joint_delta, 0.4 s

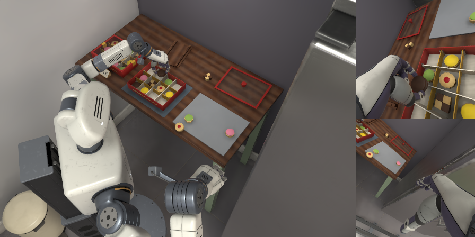R joints 113 75 -56 132 -64 93 -148, 320 -230 401, 0 0 -100, 82 57 0, 96, tips 15 -12 123, 21 106 124, 4 106 125, -13 107 122, -28 104 102. L joints -24 57 39 107 76 -72 -20, 417 521 84, 1 0 -100, -97 26 -1, 24, tips 15 -20 124, 15 -73 125, 6 -45 67, -10 -41 59, -22 -41 53. Torso joints 705. Base. Camera 166 -507 1238, 17 52 -83, 94 -33 -1

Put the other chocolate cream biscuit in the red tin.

R500500500500500500500500 L496489515464498502472485t501495499i501506499m500501500r500500501l500500500 B500500500
